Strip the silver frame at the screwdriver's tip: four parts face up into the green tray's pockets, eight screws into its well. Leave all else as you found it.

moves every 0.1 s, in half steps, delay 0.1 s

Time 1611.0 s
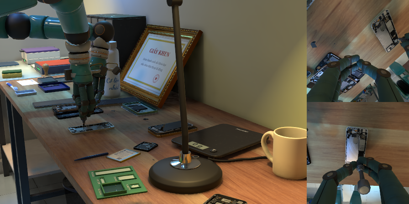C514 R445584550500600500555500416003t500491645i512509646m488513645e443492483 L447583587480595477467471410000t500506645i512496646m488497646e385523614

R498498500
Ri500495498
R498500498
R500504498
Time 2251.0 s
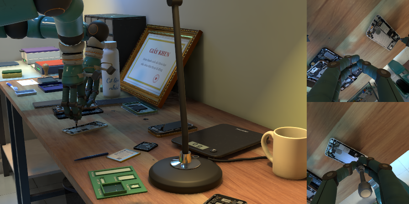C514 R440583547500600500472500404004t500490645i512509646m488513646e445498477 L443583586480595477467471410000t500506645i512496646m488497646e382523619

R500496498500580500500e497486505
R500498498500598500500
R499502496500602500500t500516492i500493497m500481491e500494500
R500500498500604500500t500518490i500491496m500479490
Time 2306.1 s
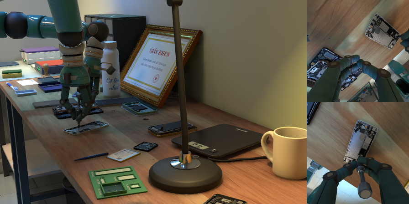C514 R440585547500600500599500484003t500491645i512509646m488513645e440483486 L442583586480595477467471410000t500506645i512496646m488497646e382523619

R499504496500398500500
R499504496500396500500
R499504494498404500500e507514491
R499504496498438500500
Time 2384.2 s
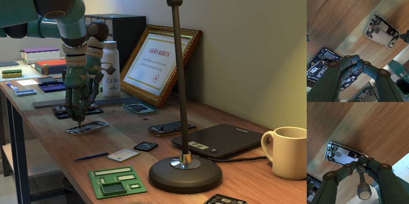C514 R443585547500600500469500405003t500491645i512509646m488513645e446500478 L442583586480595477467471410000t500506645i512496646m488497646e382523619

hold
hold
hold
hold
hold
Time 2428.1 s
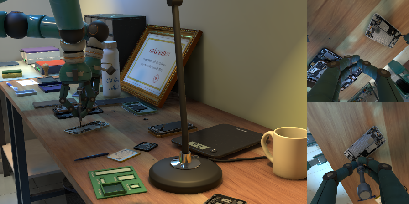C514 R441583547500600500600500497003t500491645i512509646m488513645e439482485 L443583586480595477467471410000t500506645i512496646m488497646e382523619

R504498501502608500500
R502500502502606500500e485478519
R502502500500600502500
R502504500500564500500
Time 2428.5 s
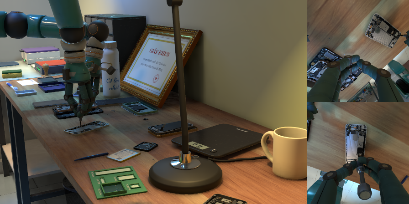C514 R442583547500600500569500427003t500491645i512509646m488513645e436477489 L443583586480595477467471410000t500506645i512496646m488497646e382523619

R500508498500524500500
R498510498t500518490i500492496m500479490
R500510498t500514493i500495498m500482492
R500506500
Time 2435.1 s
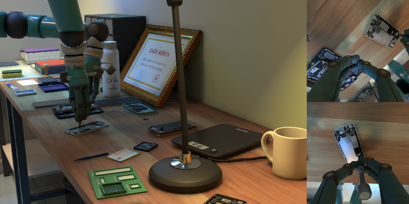C514 R442585547500600500553500415003t500491645i512509646m488513645e437478490 L443583586480595477467471410000t500506645i512496646m488497646e382523619

Rt500514493i500496498m500482492
hold
R500502500i500495498
R500504500
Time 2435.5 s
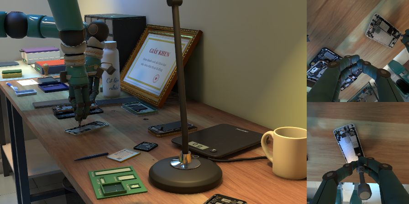C514 R442585547500600500553500415004t500490645i512509646m488513645e436478490 L443583586480595477467471410000t500506645i512496646m488497646e382523619

R500506500
hold
R500504500
Rt500516492i500493497m500481491
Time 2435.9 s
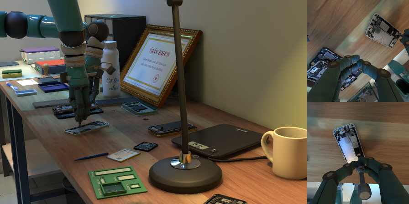C514 R442586547500600500553500415004t500490645i512509646m488513645e436478490 L442583586480595477467471410000t500506645i512496646m488497646e382523619

Rt500515493i500494498m500482492
Rt500517491i500492497m500480491
Rt500520490i500491497m500478490
Rt500521489i500490496m500478489
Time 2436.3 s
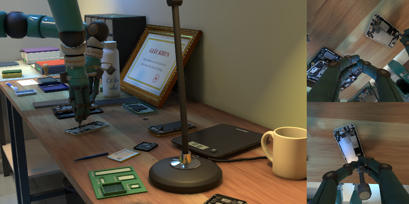C514 R442586547500600500553500415003t500491645i512509646m488513645e436478490 L442583586480595477467471410000t500506645i512496646m488497646e382523619

hold
hold
hold
hold
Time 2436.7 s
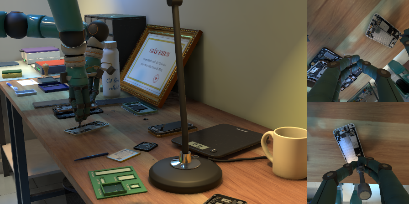C514 R442586547500600500553500415003t500491645i512509646m488513645e436478490 L442583586480595477467471410000t500506645i512496646m488497646e382523619

hold
hold
hold
hold
hold
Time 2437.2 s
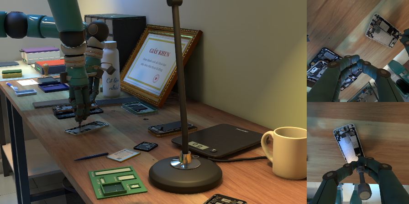C514 R442586547500600500553500415003t500491645i512509646m488513645e436478490 L442583586480595477467471410000t500506645i512496646m488497646e382523619

R500498498
R500494498
Rt500518491i500492497m500479491
Rt500514493i500495498m500482492
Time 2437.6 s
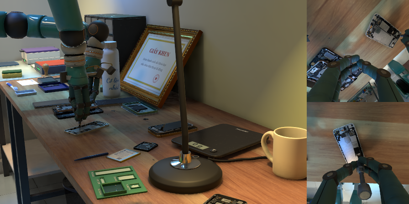C514 R442585546500600500553500415003t500491645i512509646m488513645e436478490 L443583586480595477467471410000t500506645i512496646m488497646e382523619

R500500500
R500502500
R500504500
R500504500
R500504500
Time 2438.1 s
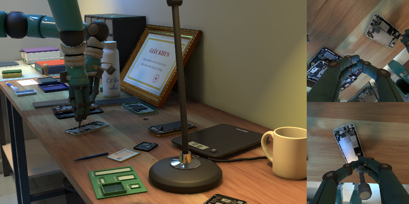C514 R442585546500600500553500415004t500490645i512509646m488513646e436478490 L443583586480595477467471410000t500506645i512496646m488497646e382523619

R500504500
hold
Rt500516492i500493497m500481491
Rt500519490i500491496m500479490
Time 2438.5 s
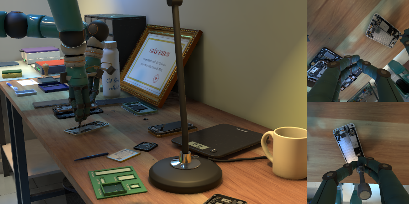C514 R442586546500600500553500415004t500490645i512509646m488513645e436478490 L442583586480595477467471410000t500506645i512496646m488497646e382523619

Rt500521489i500490496m500478489
hold
hold
hold
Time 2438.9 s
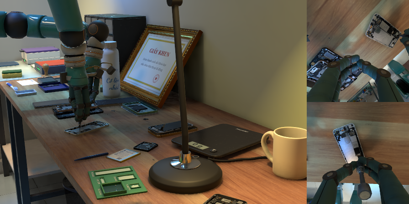C514 R442586546500600500553500415003t500491645i512509646m488513645e436478490 L442583586480595477467471410000t500506645i512496646m488497646e382523619

hold
hold
hold
hold
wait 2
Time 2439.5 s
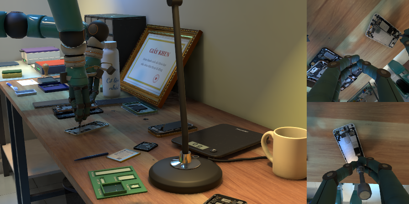C514 R442586546500600500553500415003t500491645i512509646m488513645e436478490 L442583586480595477467471410000t500506645i512496646m488497646e382523619

hold
R500498500
R500496500
R500496500t500518491i500492497m500479491
Rt500514493i500495498m500483492
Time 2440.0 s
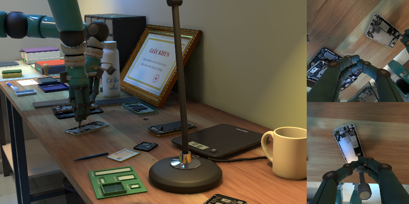C514 R442585546500600500553500415003t500491645i512509646m488513645e436478490 L443583586480595477467471410000t500506645i512496646m488497646e382523619

hold
R500502500
R502504500
R500504500
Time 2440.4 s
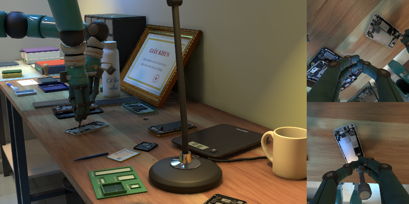C514 R442585546500600500553500415004t500490645i512509646m488513645e436478490 L443583586480595477467471410000t500506645i512496646m488497646e382523619

R500504500
R500504500
hold
Rt500517492i500493497m500481491
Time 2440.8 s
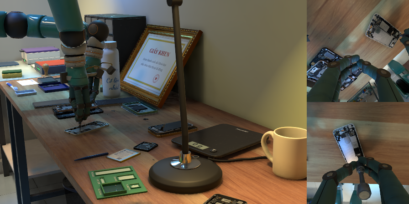C514 R442586547500600500553500415004t500490645i512509646m488513645e436478490 L442583586480595477467471410000t500506645i512496646m488497646e382523619

Rt500519490i500491496m500479490
Rt500521489i500490496m500478490
hold
hold
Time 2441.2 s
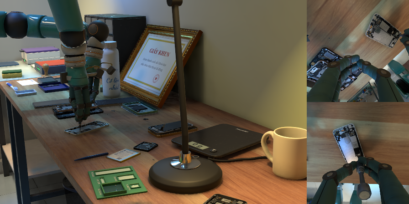C514 R442586546500600500553500415003t500491645i512509646m488513645e436478490 L442583586480595477467471410000t500506645i512496646m488497646e382523619

hold
hold
hold
hold
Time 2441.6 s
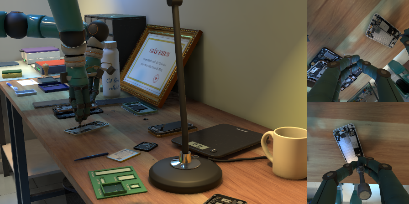C514 R442586546500600500553500415003t500491645i512509646m488513645e436478490 L442583586480595477467471410000t500506645i512496646m488497646e382523619

hold
hold
hold
hold
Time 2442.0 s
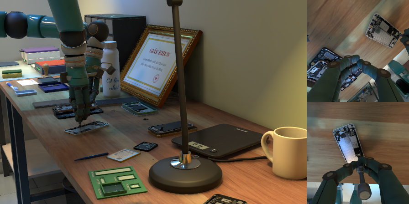C514 R442586547500600500553500415003t500491645i512509646m488513645e436478490 L442583586480595477467471410000t500506645i512496646m488497646e382523619

R500500498
R500496498
R500496500t500518491i500492497m500479491
Rt500514493i500495498m500482492
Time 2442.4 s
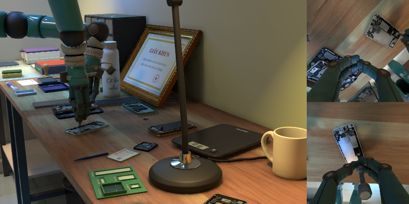C514 R442585546500600500553500415003t500491645i512509646m488513645e436478490 L443583586480595477467471410000t500506645i512496646m488497646e382523619

hold
R500502500
R500504500
R500504500
R500504500
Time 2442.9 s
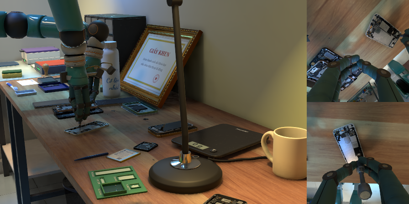C514 R442585546500600500553500415004t500490645i512509646m488513646e436478490 L443583586480595477467471410000t500506645i512496646m488497646e382523619

hold
R500504500t500515493i500494498
Rt500518492i500492497m500480491
Rt500520490i500490496m500478490
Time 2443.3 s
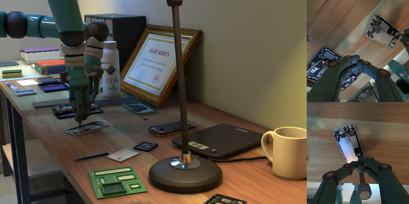C514 R442586547500600500553500415004t500490645i512509646m488513645e437478490 L442583586480595477467471410000t500506645i512496646m488497646e382523619

Rt500521489i500489495m500478489
hold
hold
hold
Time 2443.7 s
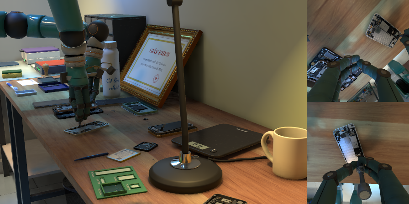C514 R442586547500600500553500415003t500491645i512509646m488513645e437478490 L442583586480595477467471410000t500506645i512496646m488497646e382523619

R500504498
hold
hold
hold
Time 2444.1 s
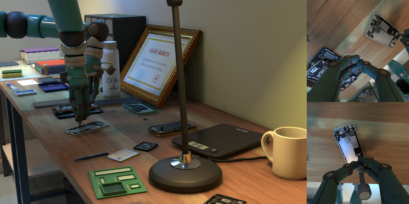C514 R442586546500600500553500415003t500491645i512509646m488513645e437478490 L442583586480595477467471410000t500506645i512496646m488497646e382523619

hold
hold
hold
R498504500500470500500
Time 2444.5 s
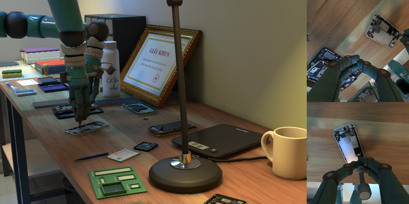C514 R442586546500600500553500415003t500491645i512509646m488513645e437478490 L442583586480595477467471410000t500506645i512496646m488497646e382523619

R498504500498436500500e507512495
R498504498498412500500
R498504498498400500500
R497504496500394500500e512518484
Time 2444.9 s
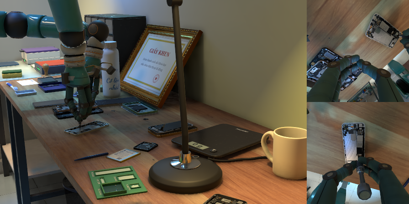C514 R441586547500600500587500450003t500491645i512509646m488513645e439482487 L442583586480595477467471410000t500506645i512496646m488497646e382523619

R497504496500392500500
R497504496498392500500
R499504494498392500500e510518486
R501504494500392500500
